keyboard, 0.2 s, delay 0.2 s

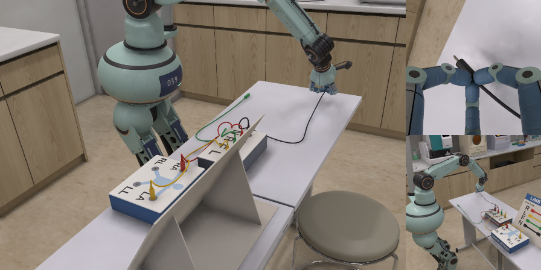R 430 645 1433, 29 84 47, -42 55 -72, 5, tips 0 -12 130, 9 4 133, -9 3 133. Base. Camera 1417, -3 49 87, 100 6 0

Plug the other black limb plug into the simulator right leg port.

> x5 index -1 0 -1 middle 2 0 -1
